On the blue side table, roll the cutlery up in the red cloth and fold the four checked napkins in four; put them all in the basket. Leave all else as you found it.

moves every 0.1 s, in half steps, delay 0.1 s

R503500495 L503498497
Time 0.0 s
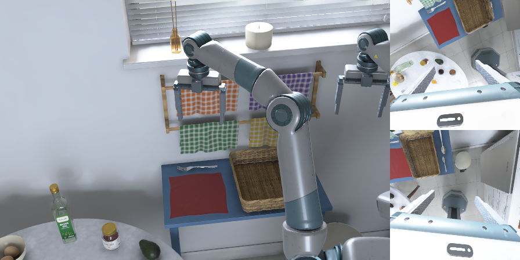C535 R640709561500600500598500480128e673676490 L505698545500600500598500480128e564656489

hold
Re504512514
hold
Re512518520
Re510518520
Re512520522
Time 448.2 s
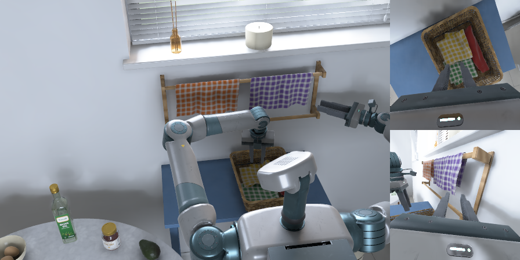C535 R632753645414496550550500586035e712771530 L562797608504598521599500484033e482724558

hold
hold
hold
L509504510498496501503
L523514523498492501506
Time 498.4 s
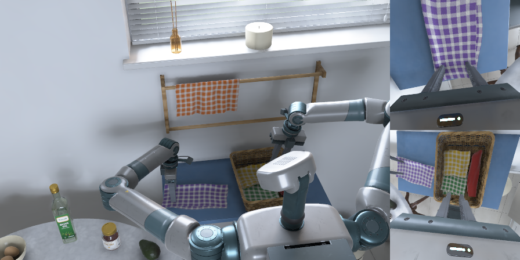C535 R579785590478597513597521509026e674708554 L469836601500600500502500400066e426761528

L501504498
L501502498
L501504498
L499502498
L495502497500498500500
L491502496500496500500
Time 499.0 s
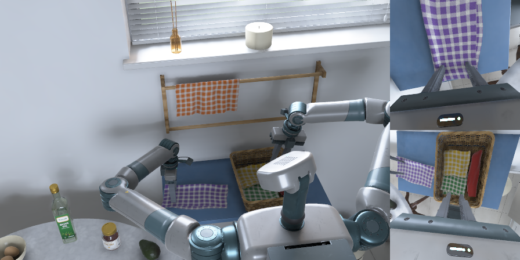C535 R579785590478597513597521510026e674708554 L469837601500600500501500400066e426762528

L487502497500494500500
L486502495500494500500
L486502495500494500500
L486502495501494502500
L486502495501494502500
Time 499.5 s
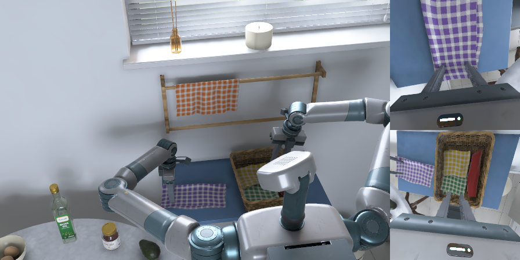C535 R579785590478597513597521510026e674708554 L467837601500600500505500400066e425762526

L486502495501494502500
L487502497500494500500
L489502497500494500500
hold
hold
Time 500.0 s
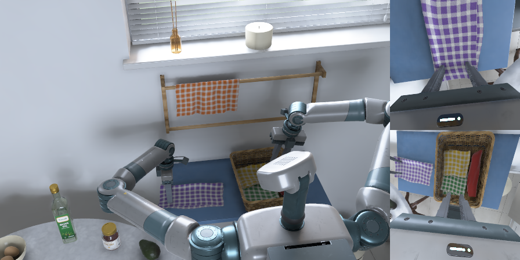C535 R579785590478597513597521510026e674708554 L464837601500600500509500400066e424762526

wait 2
L499492498
L497482497500500500497
L497472497
L497464497499496498497
L495466497492488494500
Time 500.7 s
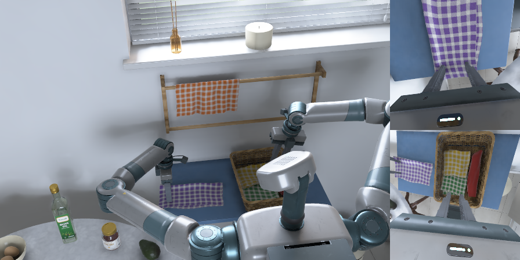C535 R578785590478597513597521510026e673708554 L464835600500600500509500400062e423761525

L490470494486476487500
L483476492480470480500
L477478490480468479496
L470482487478468479500
L467482486478466479500
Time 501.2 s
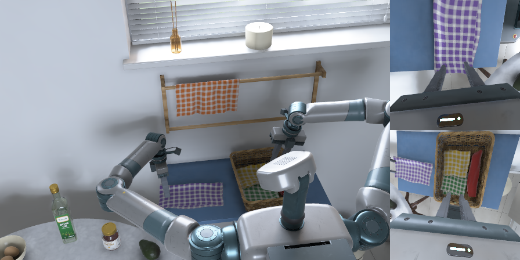C535 R579785590478597513597521510026e674708554 L460829599512599490526487404058e424760525

L465484485478466479500
L465488485478466479497
L467492484480468480500
L469494486480468480500
L471496485478468481500
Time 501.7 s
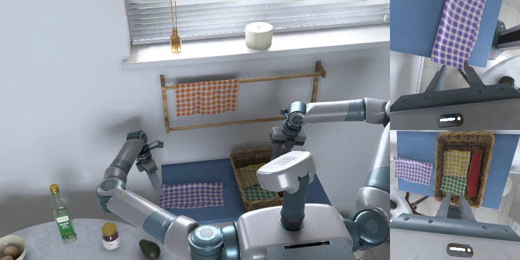C535 R579785590478597513597521510026e674708554 L453827597531593480545467417055e424762525

L473500484478466479497
L475504484478466479500
L475508484480468479500
L475508484480468480500
L477510483478468481496
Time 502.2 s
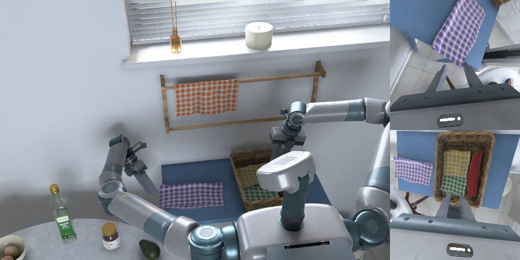C535 R579785590478597513597521510026e674708554 L447828594550583475556447436052e425766526

L481512484478466481500
L488514487478466479500
L495516489478466479500
L502514491478468479500
L509516494478468481500
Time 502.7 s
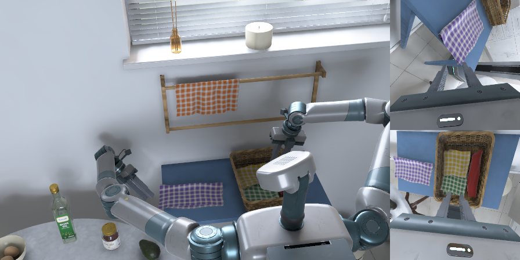C535 R578785590478597513597521510026e674708554 L443831592566571477559431458048e427771527

L513518494480468480497
L519522495480468480497
L522522496480468480500
L522518498483472484500e503530495
L518512497486480487500e505520495
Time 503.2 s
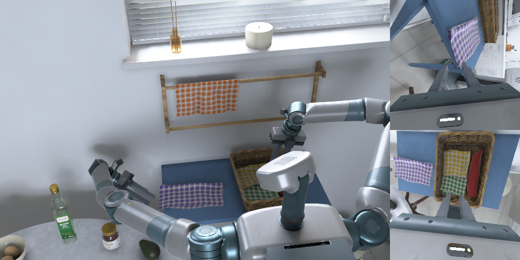C535 R578785590478597513597521510026e674708554 L445835591580557484555418483045e428778526

L514506496e504510501
L507502496497494497500e503508505
Le503502505
hold
L503496497
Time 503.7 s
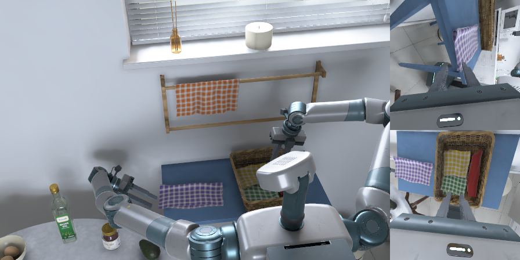C535 R579785590478597513597521510026e674708554 L448837591585552489551414493045e427781525

hold
hold
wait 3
L505496497
L507496496
hold
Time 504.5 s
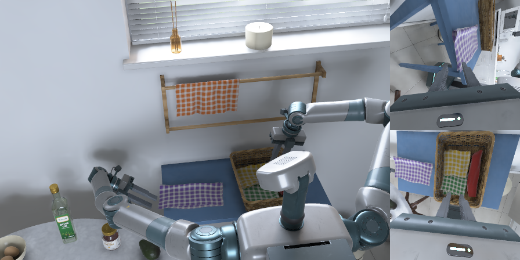C535 R578785590478597513597521510026e674708554 L448837591585552489551414493045e427780524

hold
hold
L512502497
L521508494
L531512494500502500500
L533514493
